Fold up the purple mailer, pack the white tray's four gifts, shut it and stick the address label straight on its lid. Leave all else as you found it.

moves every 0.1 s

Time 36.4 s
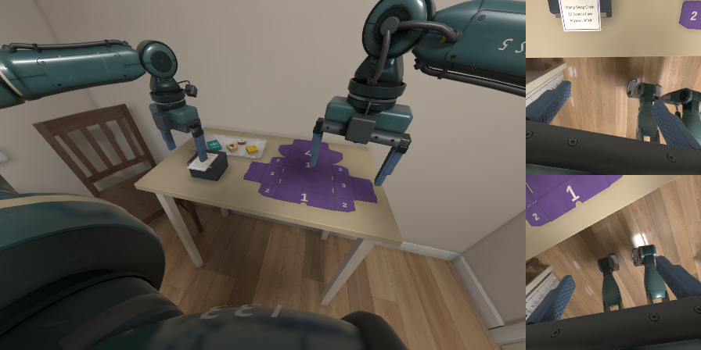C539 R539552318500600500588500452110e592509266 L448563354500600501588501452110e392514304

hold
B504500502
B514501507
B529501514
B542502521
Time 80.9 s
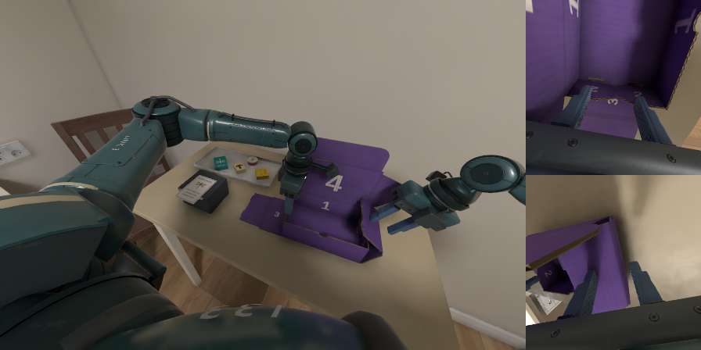C539 R573595317461591516584542466045e622537239 L522598340501600501455501410058e447535339

R480512509495500486500
R490513509502501482500
R500514509510502482500e493486509
R505513510514502482500
R505512510514502482500
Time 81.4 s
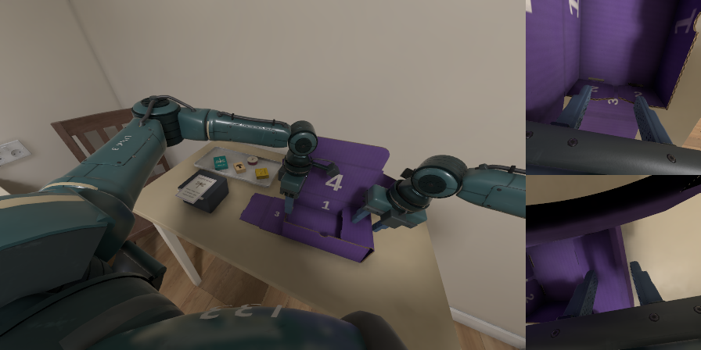C539 R569600322490596525592518466045e617530249 L522598340501600502456502410058e447535340

R504511510515502482500
R505512509515502482500
R505512509514503482500
R506513508512503481500
R508514506508502479500
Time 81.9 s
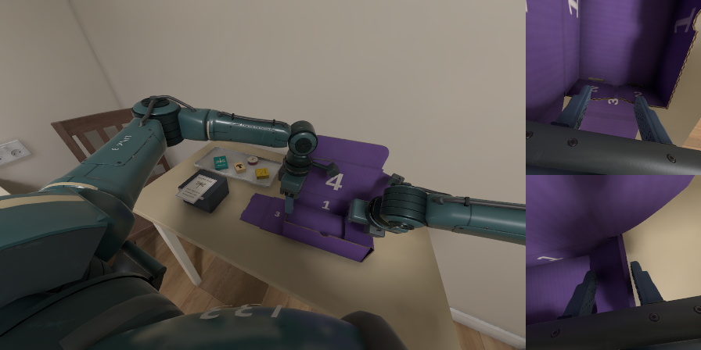C539 R569604327520584550594498465047e612529255 L522598340501600502455502410058e447535340

R511515502502502477500e479502524
R509511501498501480500e476499524
R505505500496500485500
R504502500496500492500
R502502500498500497500
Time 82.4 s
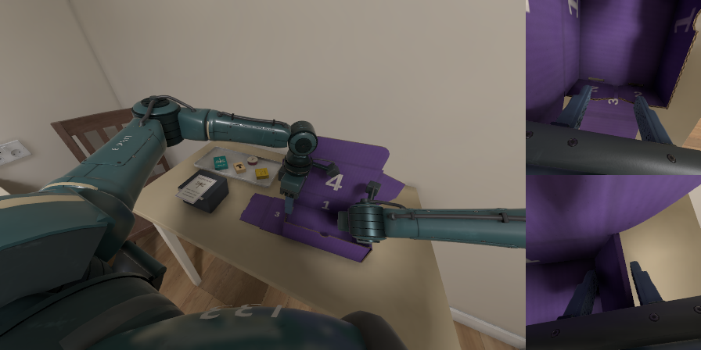C539 R573608327545575549589470465045e603530264 L522598340501600501455502410058e447535339

hold
hold
R501501501500500500492
R502501501
R503500501499500500492
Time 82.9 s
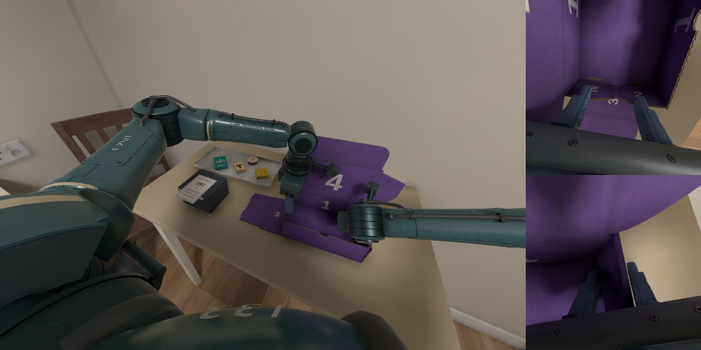C539 R573608327545575549589469465038e603530264 L522598340501600501455502410059e447535339

R504500501
R503500501500500500492
R503500501
R501500501500500500492
hold
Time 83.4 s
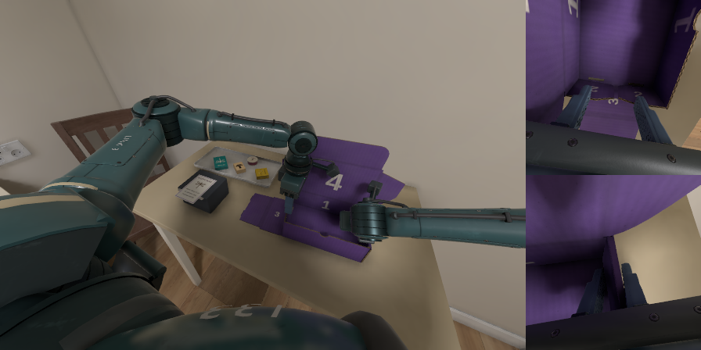C539 R574608327544575549589470465023e604530264 L522598340501600502456502410059e447535339

R501501501500500499500
R501502501500500499492
R501504501500501500500
R501506501501501501500
R500507501501501502500
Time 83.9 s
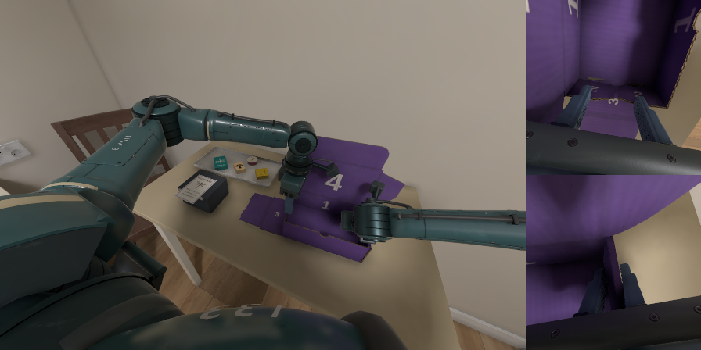C539 R574608327541576550590474466021e605530262 L522598340501600502456502410059e447535340

R500510501501501503500
R500512501501501503492
R501513501501501502500
R501513500
R501513500
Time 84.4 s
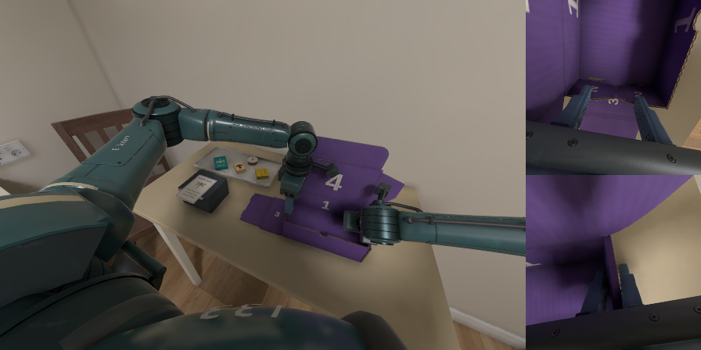C539 R574609328536577553592481465017e608531260 L522598340501600502456502410058e447535340

R501513500498501498493
hold
R501513500498501497510 L499508500498500501486
R503513499496501493508
R505513499494501488500
R505510500496501490500 L498509497
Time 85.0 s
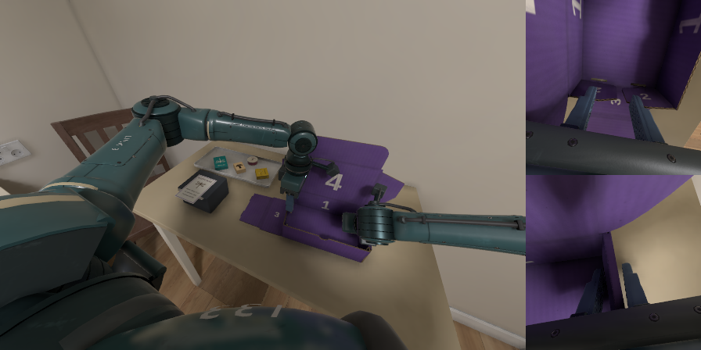C539 R574610327541576550590473466025e606531262 L522598340501600502456503410046e447535340

R504511500499501494500
R505512500
R504511500
R502507501502502503500
R500503501504502507500e508501493 L498507497
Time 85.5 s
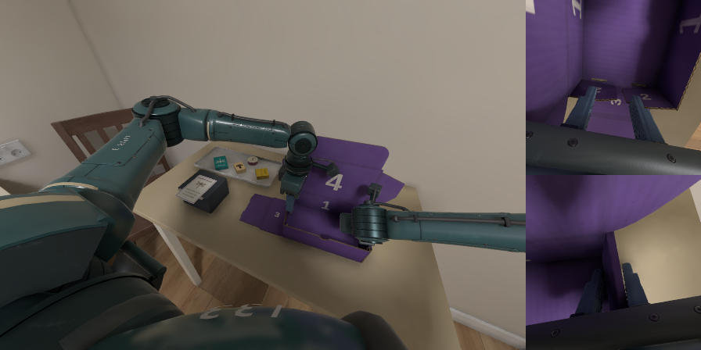C539 R574610327542576549590472466025e605532263 L522598340501600502456503410046e447535339

R500502502504501507500 L498500497
R500502502503500505500 L497492498498498501500
R499503501503500504500 L490485500498491500500
R499503500503500504500 L483483501499482500500
R498503500503500505500 L477489502499477501500
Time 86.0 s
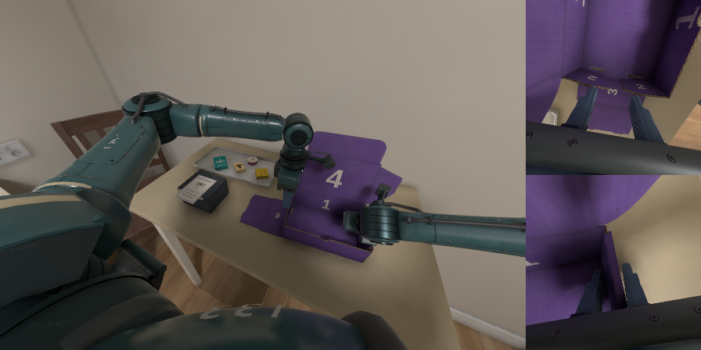C539 R573610327535578552592483464025e608532259 L518593340501600501468501405044e443533339

R498503500503500506500 L476495502499474501500
R498503500503500506500 L475499502500474501500e476497495
R499503500503500505500 L475500503500474500500e477497494
R499504500503500505500 L477501505500474500500
R499505500502500504500 L478503506500474500500
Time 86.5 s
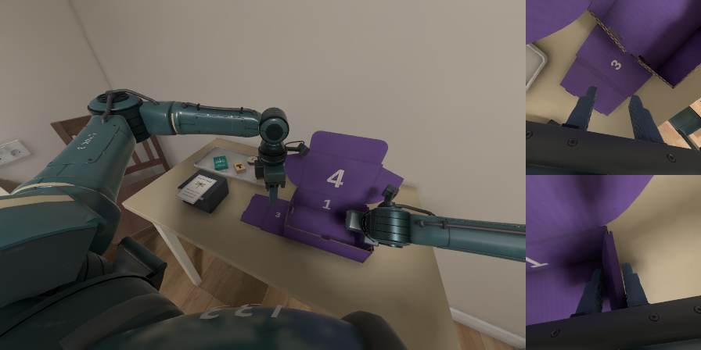C539 R573610328527579555593494463025e611534256 L505591341501600501515501401044e430532336

R500506500 L479506508499474501500
R500507500 L479507510499473501500
L480509511500474501500
R501508499 L481510512500474500500
L482511513500474500500
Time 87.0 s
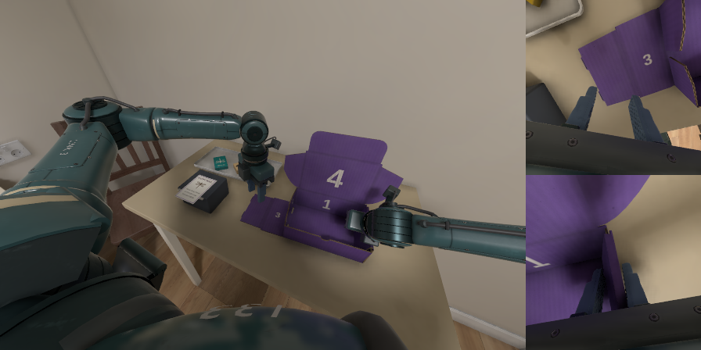C539 R572610328525579556593496463025e612534255 L494595346500600500560500420044e420535333

R501509499 L482511514500474500500e488502494
L483512514500474501500e490501495
R501510500 L483511514500475501500e491501495
L485511512500478500500e491503495
R501510500 L489508510500483500500
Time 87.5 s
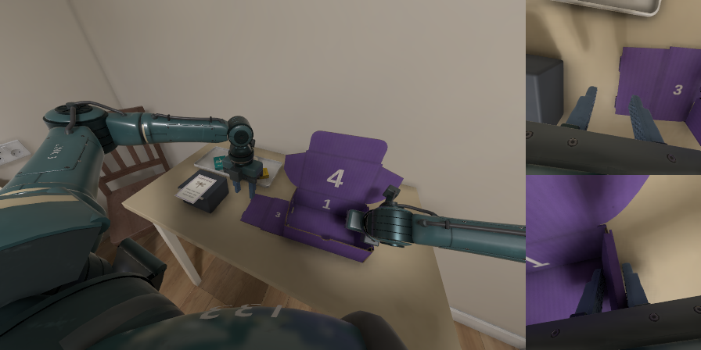C539 R572610328525580555593496463026e612534256 L484601353500600500590500456044e414536330

L495504506500491500500
hold
L500500501
hold
hold
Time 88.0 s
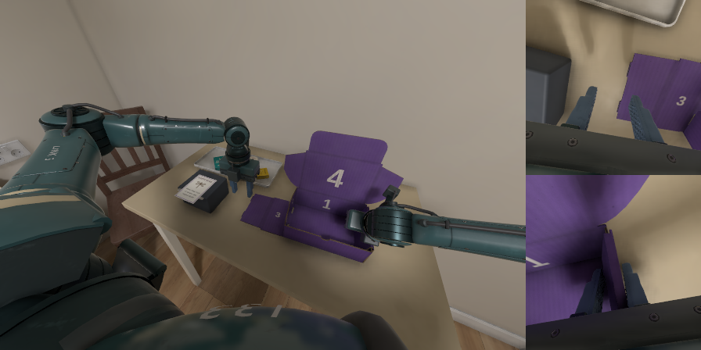C539 R572610328525580555593496463026e612534256 L483602355500600500593500463044e413536329

hold
L501501501
L502501501
hold
hold
hold
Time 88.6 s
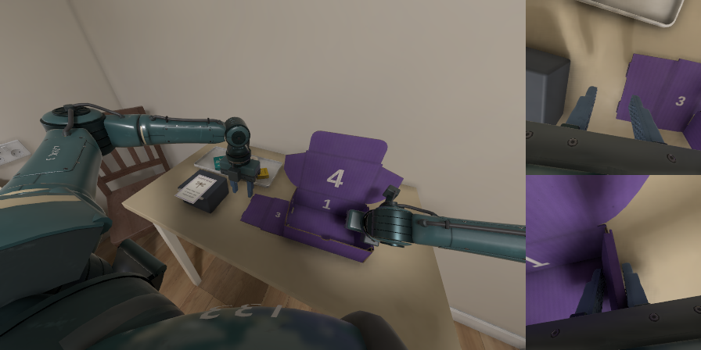C539 R572610328525580555593496463026e612534256 L483602355500600500593500463044e413536329

R502506499500499496506e497498504
R503502498499499493500
R504498498498499491500
R503495498498499491500
R502495500
